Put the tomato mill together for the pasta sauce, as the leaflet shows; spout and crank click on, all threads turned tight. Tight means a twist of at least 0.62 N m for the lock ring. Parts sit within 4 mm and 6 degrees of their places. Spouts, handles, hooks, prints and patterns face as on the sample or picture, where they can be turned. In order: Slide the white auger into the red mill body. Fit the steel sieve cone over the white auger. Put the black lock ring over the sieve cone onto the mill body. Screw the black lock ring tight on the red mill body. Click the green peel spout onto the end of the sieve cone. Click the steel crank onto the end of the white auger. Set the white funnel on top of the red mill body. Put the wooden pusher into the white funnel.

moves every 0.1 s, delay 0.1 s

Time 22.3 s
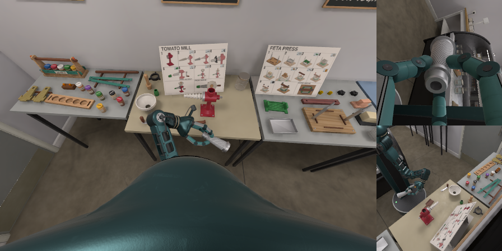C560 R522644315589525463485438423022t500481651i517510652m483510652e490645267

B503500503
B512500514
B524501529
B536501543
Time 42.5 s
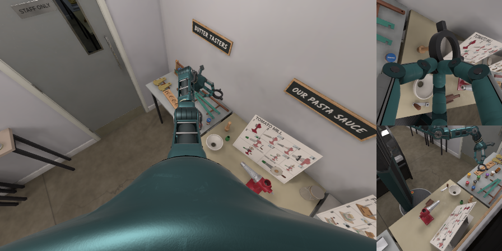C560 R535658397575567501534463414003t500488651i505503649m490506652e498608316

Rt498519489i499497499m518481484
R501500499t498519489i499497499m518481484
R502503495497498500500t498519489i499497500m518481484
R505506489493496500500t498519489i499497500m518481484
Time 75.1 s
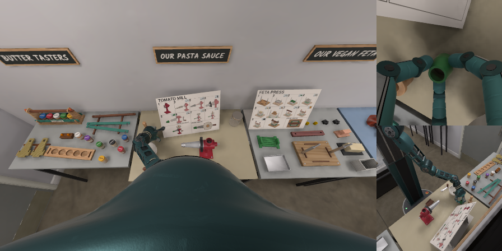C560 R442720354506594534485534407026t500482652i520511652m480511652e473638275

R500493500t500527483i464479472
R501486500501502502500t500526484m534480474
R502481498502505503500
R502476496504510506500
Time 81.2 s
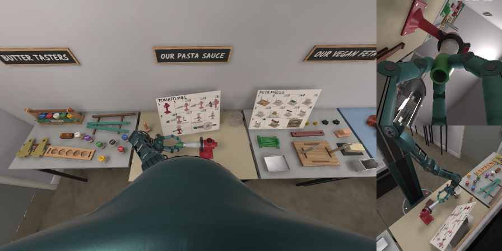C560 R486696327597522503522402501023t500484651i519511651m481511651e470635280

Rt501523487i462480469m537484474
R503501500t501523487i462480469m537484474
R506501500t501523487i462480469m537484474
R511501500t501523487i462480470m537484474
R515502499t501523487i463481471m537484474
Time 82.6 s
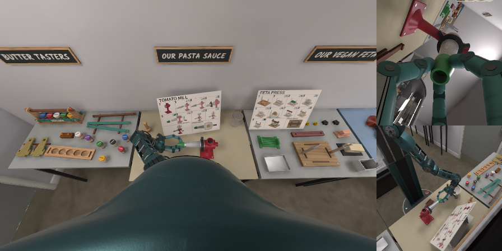C560 R488695327597522504522403500023t500485650i520511651m481511651e474636279

R502501500
R498501500
R497500500
R496500500
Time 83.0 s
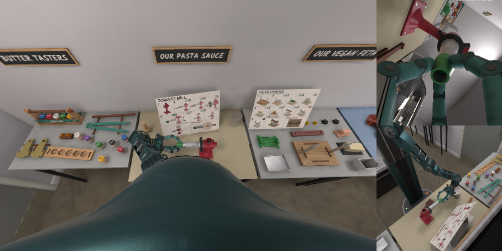C560 R485696327598522503522402501023t500485650i520511651m481511651e469634280

hold
hold
R497500500t500520489i472484482m527484483
R497500500t500507497i489494496m510494496
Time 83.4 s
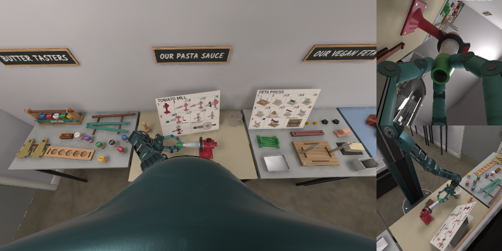C560 R485696327598522503522402501023t500485650i520511651m481511651e468634280

R498500500t500499500i500500501m499500500
R499500500t500499500i501500500
R500501500t500499499i501500499m499500499
Rt500498499i501501498m499501499
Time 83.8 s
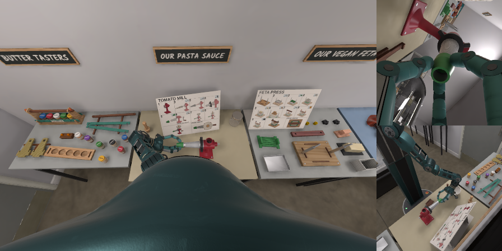C560 R485696327597522503522402501028t500482651i522513653m479512652e469634280

R497500500t500493500i504502499m496503500
R492499500t500485502i510506500m490506501
R486499501499502503500t500481502i513508501m486508501
R483499501499505508500i509505500m490506500
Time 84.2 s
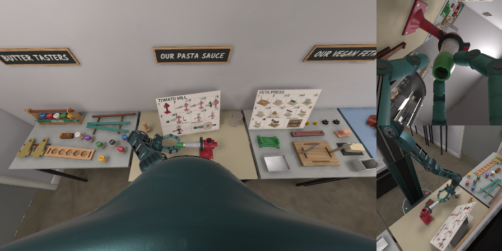C560 R483696327597523503523403501046t500471652i529517652m473516652e468633281

R481497502499508513500t500492500i504502500m495503500
R481496502498510518500t500497500
R483496500498511524500
R487497497498510528500
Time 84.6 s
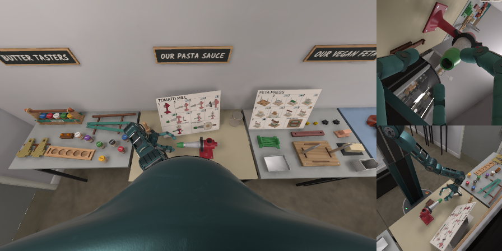C560 R473695327586549488549413498063t500460652i535520652m465520652e470633282

R490498493498506529500
R491499490499502530500
R493501486500499530500
R494503484501497530500
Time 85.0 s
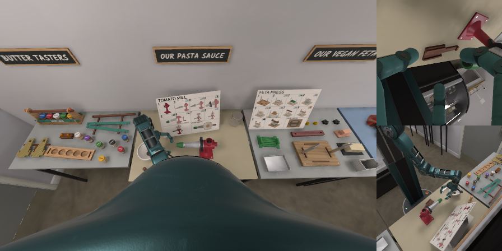C560 R468696324560579484579439496063t500460652i535520652m465520652e479639276

R496504482502496531500
R497505481503497531500
R497506480504498530500
R497508479505499530500
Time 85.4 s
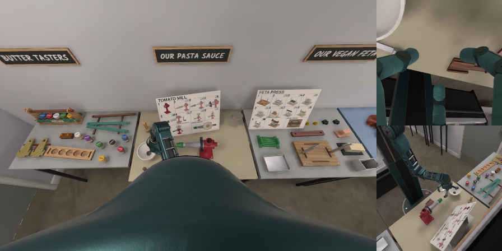C560 R465698316518598490598482499063t500460652i535520652m465520652e492646262

R497509479505501530500
R497509480505502531500
R497509480504503531500
R497509479503504530500
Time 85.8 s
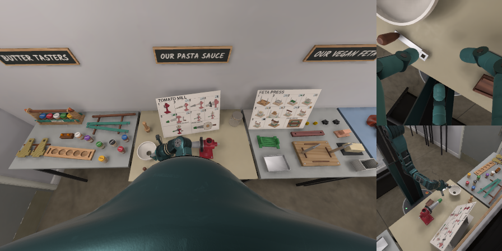C560 R463702307472596498596528498063t500460652i535520652m465520652e499648244

R498509481503503527500
R498508484502502523500
R498505489501502516500
R499503493500501510500
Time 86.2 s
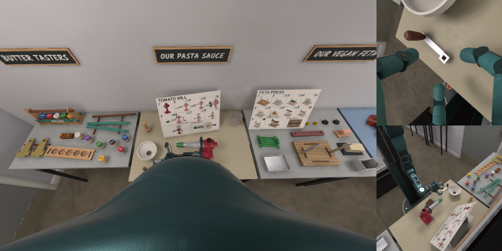C560 R461705299438578504578562496063t500460652i535520652m465520652e497648236

R500502496500500505500
R500501499
hold
hold
R499504500t500502500i498499500m502499500
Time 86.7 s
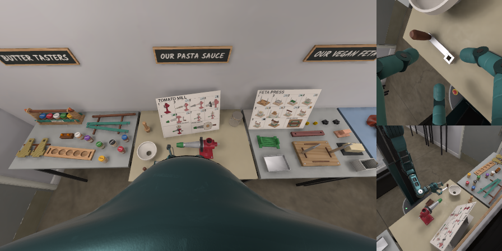C560 R461705298433574505574567495063t500460652i535520652m465520652e497648236

R497510498t500505500i496498500m504498500
R494517497500500499500
R492522497t500505500i496498500m504498500
R490524497t500504500i496498500m504498500
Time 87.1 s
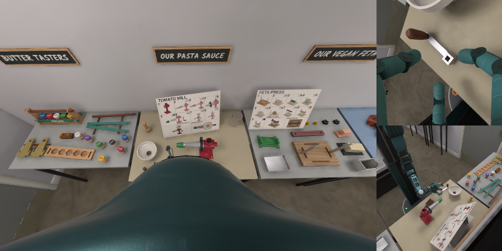C560 R459710297433574505574567495056t500464652i532518652m468518652e497648237

R489522498t500504500m504498500
R490518499t500504500i496498500m504498500
R491513499t500504500i497498500m504498500
R493508500t500504500i497498500m504498500
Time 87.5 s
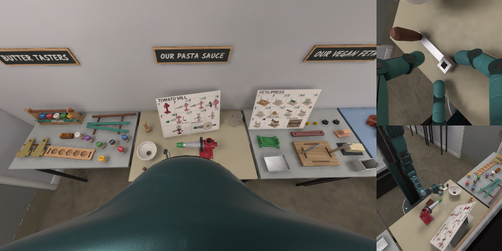C560 R455719296434575504574567496046t500469652i528516652m473516652e498648241

R496505500t500504500i497498500m504498500
Rt500504500i497498500m504498500
Rt500504501i497498501m503498501
Rt500504501i497498501m503498501
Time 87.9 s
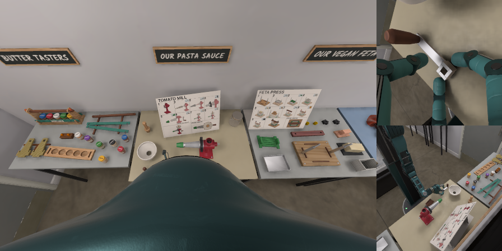C560 R453721297434575505574567496036t500474652i524514652m477513652e498648242

Rt500505500i497498500m504498500
Rt500506499i496498500m504497500
Rt500506499i496498500m505497500
Rt500505500i496498500
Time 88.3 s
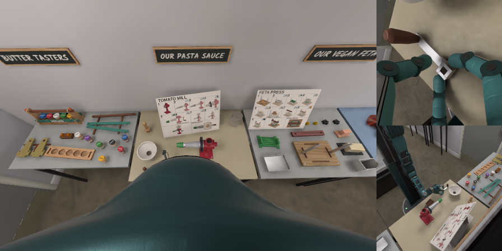C560 R453722296434575505575566495026t500480653i520511652m482511652e499648242

Rt500504500i496498500m505497500
Rt500504500i500500499m500500499
Rt500505500i501500500m500500499
Rt500504500
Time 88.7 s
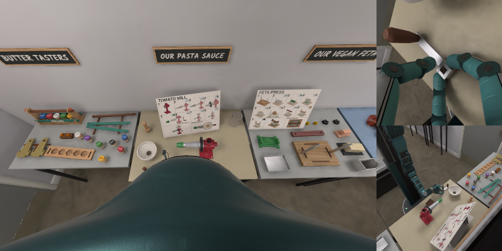C560 R453722296434575505575566496018t500486652i518510653m484509653e499648242

Rt500505500
Rt500505500
Rt500505500
Rt500502498i494496497m505497497
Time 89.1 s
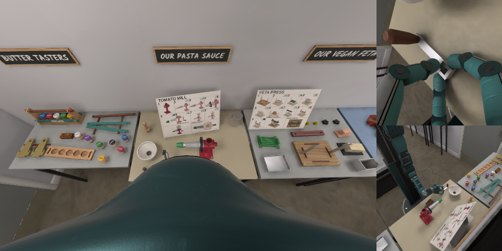C560 R453722296434575505575566496016t500492652i519511653m484509653e499648242

Rt500513491i480488488m520489488
Rt500522483i468482477m531482477
R499496500t500525481i465480472m535480471
R500491500t500519486i465480472
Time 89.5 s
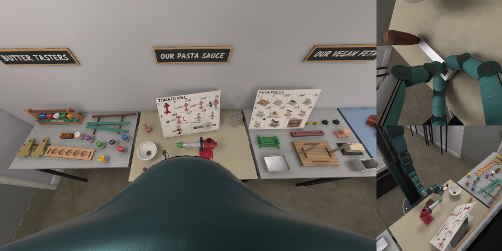C560 R453721296434575505575567496007t500501647i516509651m486508651e499648242

R500485501502500500500t500516489m535480471
R500479503507499501500t500515489i465480472
R501472507513497502500i465480471
R502468510519496503500
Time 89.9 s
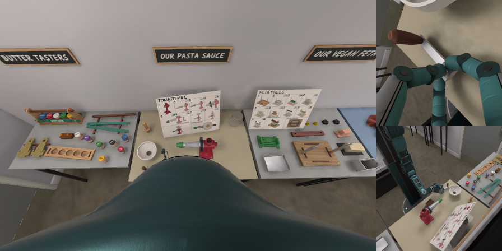C560 R453714298433574509574567501007t500502647i516509651m486508651e498648236

R504467513525495503500
R506467515529494503500t500514489i464481471m535481470
R508467517530495502500i464481471m536481470
R510468519531496500500t500514490i464481471m536481470
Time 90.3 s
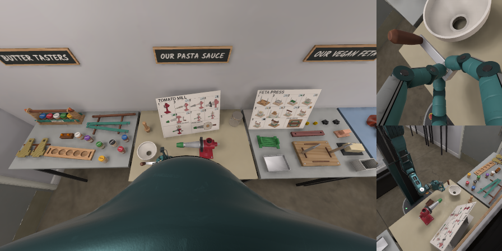C560 R454701303430565528571564529007t500502647i516509651m486508651e497648233

R513471521531497498500i464481470m536481469
R517473522531498496500i463481470m536481469
R520474524531499494500i463482470m536481469
R522476525531500493500t500513491i463482470m536482469
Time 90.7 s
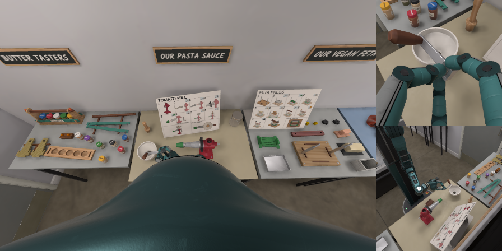C560 R460687313430549552571541558007t500502647i516509651m486508651e495648232

R525478525530500492500i463482470m536482469
R528480525529500490500i463482470m537482469
R532481525529500488500i463482470m537482469
R534483525529500486500i463482470m537482469
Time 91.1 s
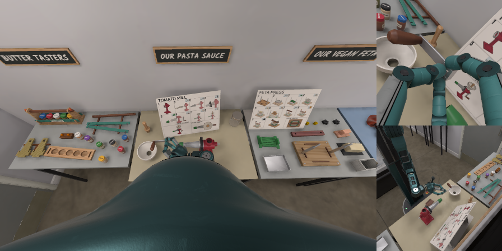C560 R472677324435529570573502568007t500502647i516509651m486508651e496648237

R536485525528499485500i462482469m537482468
R539487524527498483500t500512492i462482469m537482468
R542489523525497482500i462483469m537482468
R545490523524496481500i462483469m537482468
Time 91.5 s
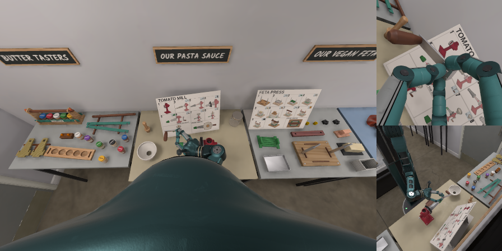C560 R488669335438512577567457561007t500501647i516509651m486508651e500648246

R547492521522494480500t500511493i462483469m538482468
R548493520521492478500i462483468m538482467
R549495518519490477500i462483468m538482467
R550497516517488477500i461483468m538482467
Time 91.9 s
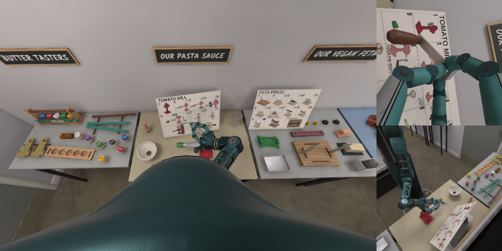C560 R508666344433505574542421544007t500501647i516509651m486508651e512646259

R548499511514486477500i461483468m538482467
R545501507512483477500t500510493i461483467m538482466
R541505502509481477500t500510494i461483467m538482466
R538510496506480477500i461483467m539482466
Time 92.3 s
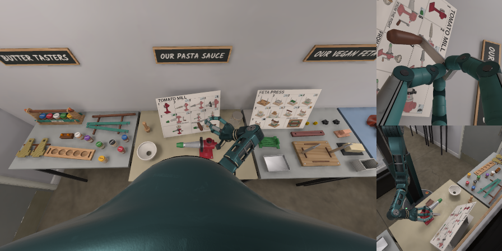C560 R529665349421515560503404529007t500501647i516509651m486508651e529637273

R534514489504479477500t500509495i461483467m539482466
R531517483502478477500i461483467m539482466
R530520478500477478500i461483467m538483466
R530521474499476480500i460483467m539483466
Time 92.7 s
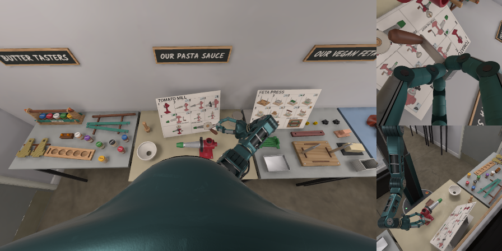C560 R545672344415541535463409517007t500501648i516509651m487508651e539628281

R527519474498478483500t500508495i460483466m539483465
R523516477497482485500i460483466m539483465
R517512482498487489500i460483466m539483465
R510507488498491494500t500507496i460483466m539483466
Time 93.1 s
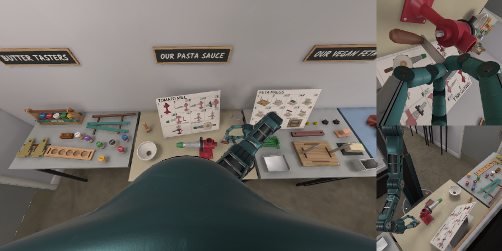C560 R558682331424564504436423502007t500501648i516509651m487508651e543624284

R504503494499496497500i460483466m539483466
R501500499i460483466m539483465
Ri460483466m539483465
R500499501500500500500t500506496i460483465m539483465
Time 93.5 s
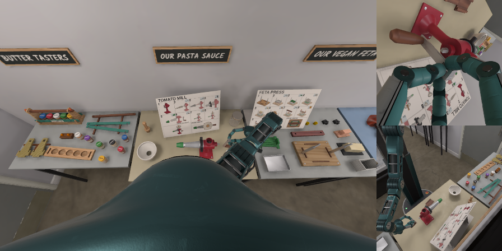C560 R560683328426567499433426499007t500501648i516509651m487508651e543624284

Ri460484465m539483465
R499501500t500506497i460484466m539483466
R497504500500500499500i461484467m538484466
R495509500499500497500t500506497i461484467m539484466
